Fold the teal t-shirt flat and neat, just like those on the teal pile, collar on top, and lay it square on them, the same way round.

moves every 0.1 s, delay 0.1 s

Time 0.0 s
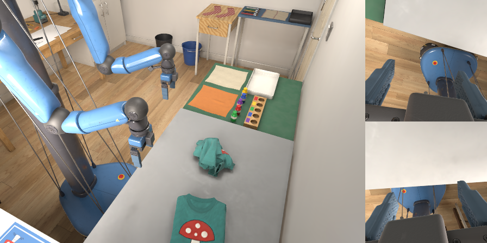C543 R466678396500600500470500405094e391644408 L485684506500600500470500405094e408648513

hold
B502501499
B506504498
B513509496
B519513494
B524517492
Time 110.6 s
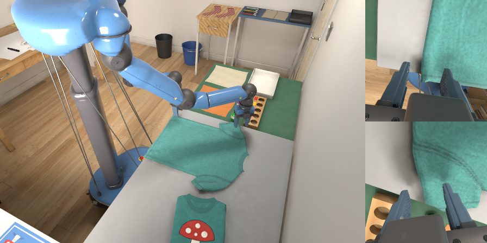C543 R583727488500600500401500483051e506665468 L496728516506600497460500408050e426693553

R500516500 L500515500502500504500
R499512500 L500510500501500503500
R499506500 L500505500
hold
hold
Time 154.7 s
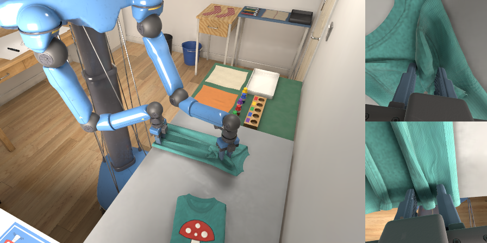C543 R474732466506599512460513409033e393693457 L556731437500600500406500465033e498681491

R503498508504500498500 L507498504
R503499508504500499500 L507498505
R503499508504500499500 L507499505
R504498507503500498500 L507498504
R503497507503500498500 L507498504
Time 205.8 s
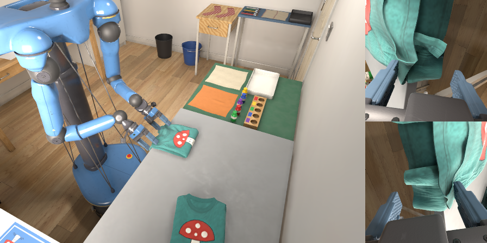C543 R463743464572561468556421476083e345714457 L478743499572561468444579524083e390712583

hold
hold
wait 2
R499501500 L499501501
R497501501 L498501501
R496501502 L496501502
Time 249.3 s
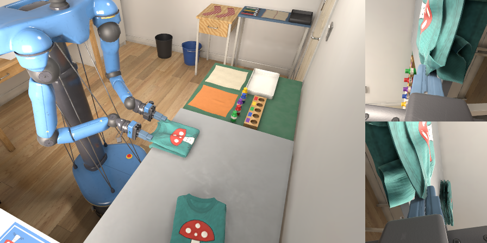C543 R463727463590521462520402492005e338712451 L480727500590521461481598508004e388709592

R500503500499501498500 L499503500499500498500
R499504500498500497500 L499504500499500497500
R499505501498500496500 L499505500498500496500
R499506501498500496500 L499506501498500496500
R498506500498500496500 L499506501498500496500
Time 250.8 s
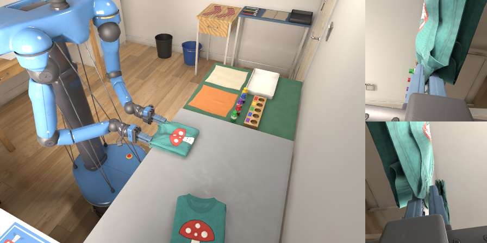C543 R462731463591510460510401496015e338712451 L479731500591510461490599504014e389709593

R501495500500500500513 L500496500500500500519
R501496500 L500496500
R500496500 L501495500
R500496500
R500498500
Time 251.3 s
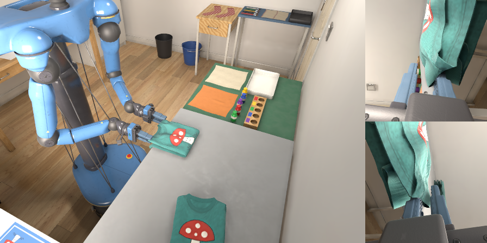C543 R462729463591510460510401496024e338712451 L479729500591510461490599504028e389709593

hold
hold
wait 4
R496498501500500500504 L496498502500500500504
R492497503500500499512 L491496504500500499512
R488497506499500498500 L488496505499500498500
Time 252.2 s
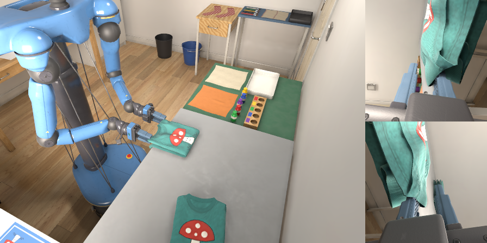C543 R461728463591510460509401496028e338712450 L478728501591510461491599504028e389709594

R485498506499500498526 L486497506499500498526
R486500506499500498500 L486500506499500498500
R488502505499500498519 L488503505499500498526
R491508504499500497500 L491508504499500497500
R495513503499500497515 L494513503499500497515
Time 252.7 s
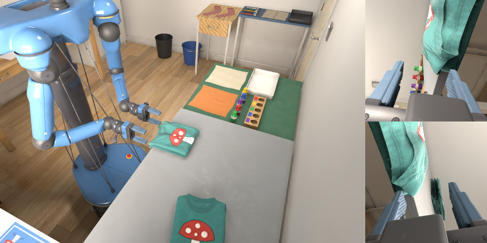C543 R454729467592506460505400498073e336710445 L470729504592506460495600502073e392706600

R500514500 L499515500
R504514498500500500505 L503514498500500500505
R506512497 L505511498500500500500
R506508497 L506508498
R504504498 L504504498
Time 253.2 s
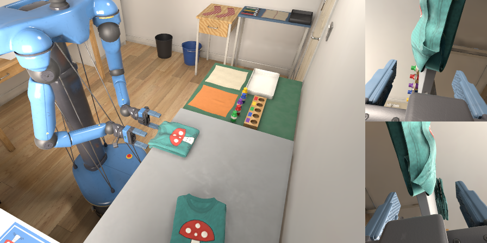C543 R455736466592504460503400498088e338711446 L471736503592503460497600501088e392707598

L501501500
hold
hold
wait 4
R503500499500497500500 L503500498
R507500498501493501500 L507500496500500501500
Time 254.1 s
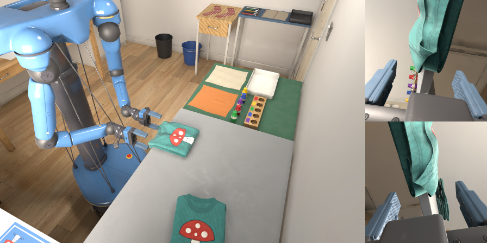C543 R456736466592504461503400498088e338711447 L472736503592504460497600502088e392708597

R510500497501489502500 L511500495501500502500
R512500497501487502500 L514500494501500503500
R512501496502487502500 L514500493501500503500
R513500496502488502500 L514500494501500502500
R513500495501491502500 L514500494501500502500
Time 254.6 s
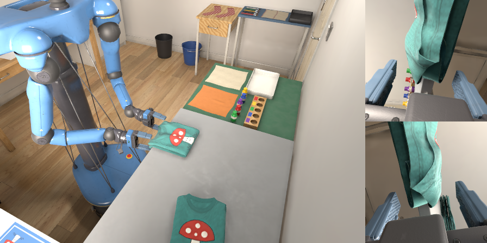C543 R462737464598508481507400497088e331710453 L479737500591508460492600503088e390710592

R513500494501493501497 L513500494501500502497
R510499495501495501500 L510499496
R505498498501496501491 L505498498
R501497500 L500497500500500500491
R498497501500500500497 L498496501500500500488
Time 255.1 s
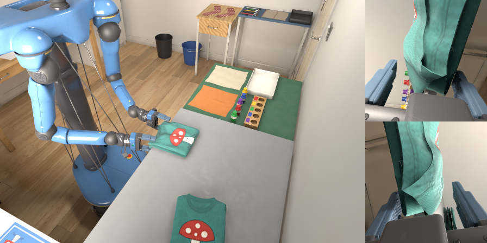C543 R467736462599510493510401496079e332711460 L484736498591510460491599504081e389711587

R496497502 L496498502
R494498502500500500496 L495499502500500500496
R494499503 L495498502
R495499503500500500495 L495498502500500500496
R495498502 L495498502
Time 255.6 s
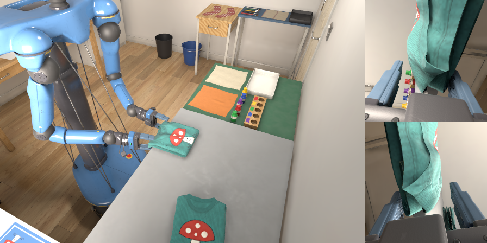C543 R465735463599510492510401496067e330710460 L482735499591510460490599504068e389710589

R495498502500500500491 L495498502500500500491
R496497502 L495497502
R497496502500500500490 L496496502500500500489
R498495501 L498495501
R499494500500500500490 L499494501500500500491
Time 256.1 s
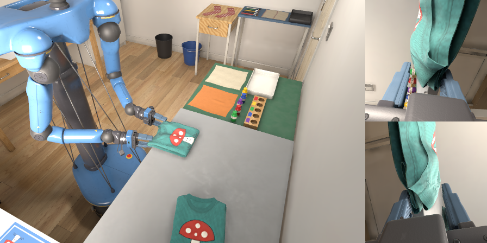C543 R463734464599510492510401496048e327709458 L479734500591511460490599504048e389710592

R500493500 L500494500
R500493500500500500496 L500494500500500500496
R500495500 L501495500
R501496499 L501496499
hold
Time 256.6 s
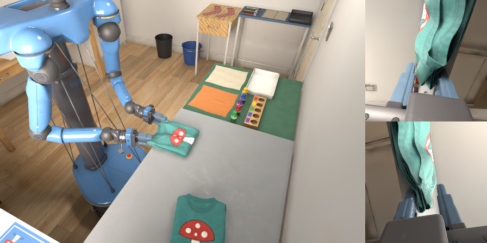C543 R463731464599510492510401496034e327709458 L479731500591511460490599504035e389709592

hold
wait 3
R500500500500500500466 L500500500500500500466
hold
hold
hold
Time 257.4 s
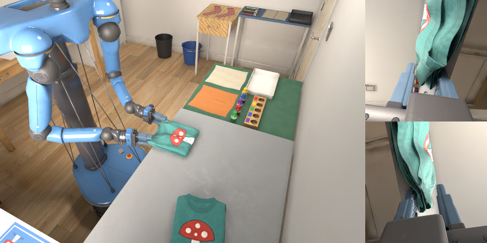C543 R463730464599510492510401496026e327709458 L479730500591511460490599504035e389709592

hold
hold
hold
hold
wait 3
R501497499501500501500 L501497500500500501500
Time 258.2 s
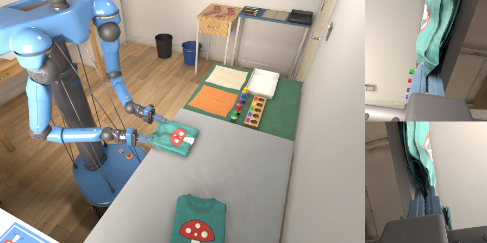C543 R463730464599510492510401496006e327709458 L479730500591511460490599504007e389709592

R501494499501500503500 L502494500501500503500
R502491499502500504500 L502492500502500505500
R502490499502500505500 L502490499502500505500
R503489499502500505500 L503489499502500505500
R505487498503500506500 L505487498503499506500
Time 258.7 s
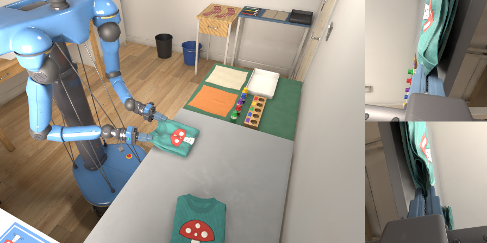C543 R464727463598516493515401493006e327709459 L480727499590517461484599506007e388709592

R506485498503500507500 L506485498503499507500
R506484499503500508500 L506484497503500507500
R507483498503500507500 L507483497503500507500
R508482497503500507500 L508482497503500507500
R510481496503500507500 L509482496503500506500
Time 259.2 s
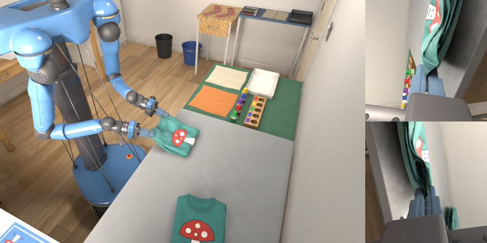C543 R467718462596529494528405488006e331711461 L483719498588530463472595511007e389711587

R511481495503500507500 L511481495503500506500
R512480495502500507500 L512481495503500507500
R513480495502500506500 L512481495503500507500
R513480494503500506500 L513480494502500506500
R514480494503500506500 L514480494502500506500
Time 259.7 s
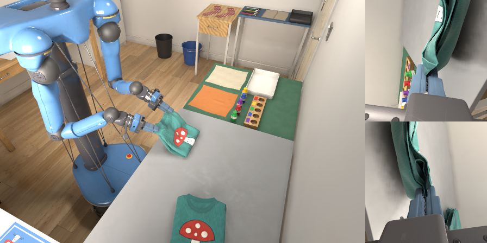C543 R473708460591541496540410484006e346715463 L489708496583543464460590517007e395715574

R515480493502500506500 L515480494502500506500
R516480493502500505500 L516480493502500505500
R517480493502500505500 L517480493503500505500
R517480493502500506500 L517480493503500505500
R518480492503501506500 L518480493502500505500
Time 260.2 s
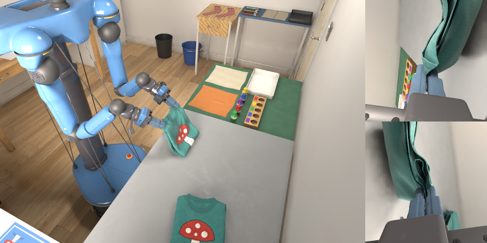C543 R482697456587550498549415480006e368716462 L498697492578553466451585520007e409716557

R518480492503500505500 L518481493502500505500
R518480492502500504500 L518481492502500505500
R519481492501500504500 L519480492502499505500
R519481492501500504500 L519481492502499504500
R519481492502500504500 L518481492501500504500
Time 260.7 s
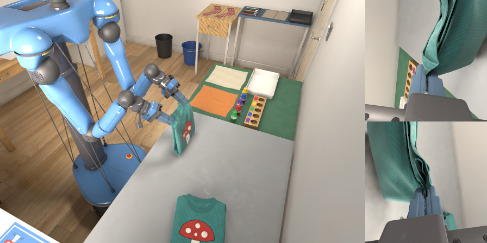C543 R492686452582558500556421477006e391711459 L508686488573561468443579523007e427711541

R518480493502500504500 L518481493501500504500
R515479494502500504500 L516479494502500504500
R513478494501500504500 L513478494501500503500
R511476495501500503500 L510476495501500502500
R509474496 L509475496501500502500
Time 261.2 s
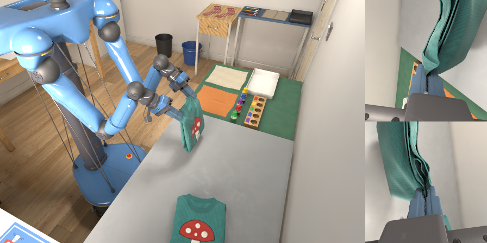C543 R502674448577564502562426475006e410702455 L518675484568567470438574525007e443702530

R507473497501500501500 L507473497
R506474498 L506474498500500501500
R504479498500500501500 L504478498501500501500
R502485499500500501500 L502485499501500501500
R501492500 L500492500500500501500
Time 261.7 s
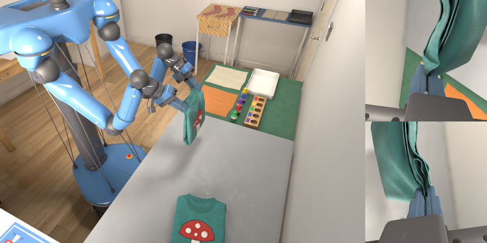C543 R506661446575566503564428474006e423692452 L522662482566569471436572526007e453692523

R500498500
hold
L500500500
hold
hold
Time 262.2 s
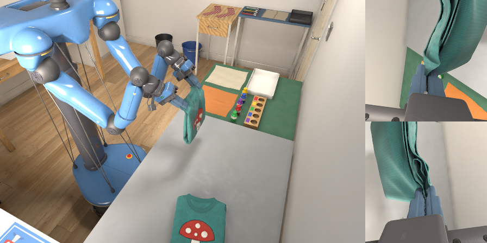C543 R506659446575566503564428474006e424691451 L522660482566570471436572526007e455690522

hold
hold
hold
hold
hold
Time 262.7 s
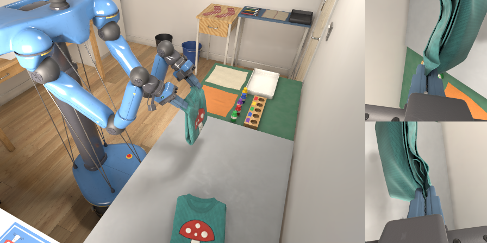C543 R506659446575566503564428474006e424691451 L522660482566570471436572526007e455690522

hold
hold
hold
hold
hold
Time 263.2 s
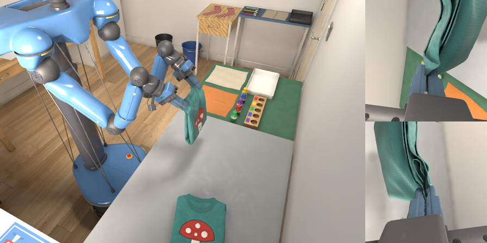C543 R506659446575566503564428474006e424691451 L522660482566570471436572526007e455690522

hold
hold
hold
hold
hold
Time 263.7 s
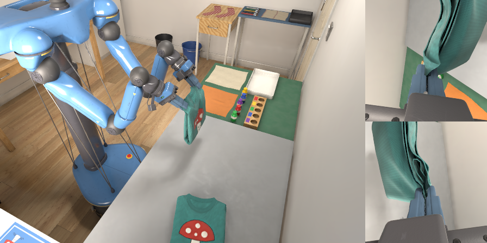C543 R506659446575566503564428474006e424691451 L522660482566570471436572526007e455690522

hold
hold
B501500498
B504501493
B508503484
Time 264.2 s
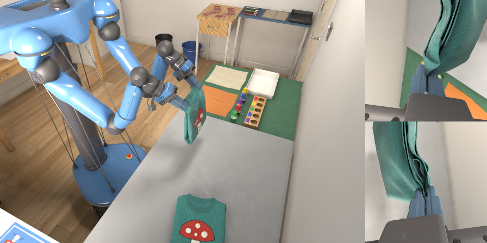C543 R506659446575566502564428474006e424691451 L522660482566569471436572527007e455690522

B514504475
B519505467
B523506461
B525507454
B528508449
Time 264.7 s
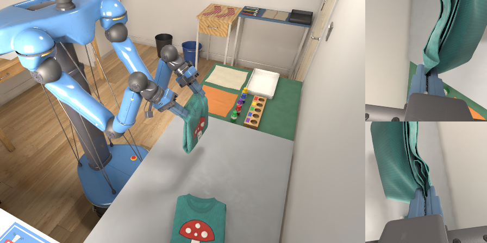C543 R506659430575566495561428467006e425691444 L526660464562569464439572533007e463690511

B531508445
B532508442
B533508440
B533508440
B533508442
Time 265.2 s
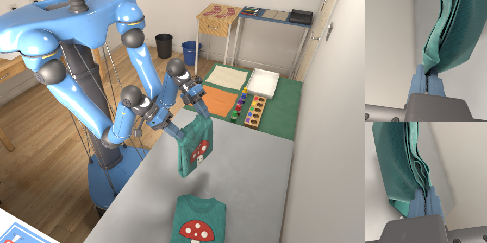C543 R501659398572566479552428455006e425691429 L527660427553570452447572545007e476690486

B531508444
B529508448
R499499501 B526507453
B522506459
B518505465
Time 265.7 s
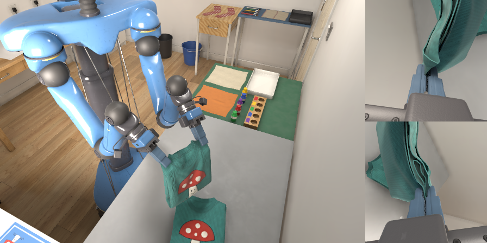C543 R489659369566566464542428445006e422691415 L522660391542570442458572556007e484690460

B514504473
R499498502500501500500 B510503482
B505502491
hold
hold
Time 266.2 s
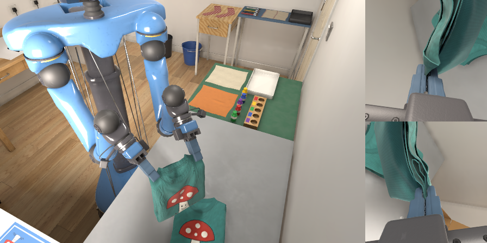C543 R482659357562566458536428441006e419690409 L516660376536570438463572559007e485690448

R499499501
hold
hold
hold
hold
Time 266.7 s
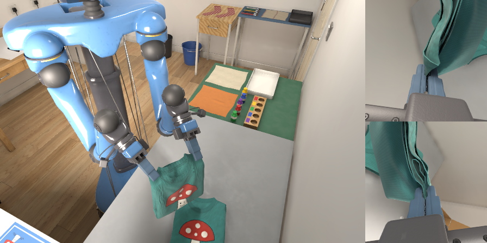C543 R482659357562566458536428441006e419691409 L516660377536570438463572559007e485690449

hold
hold
hold
hold
hold
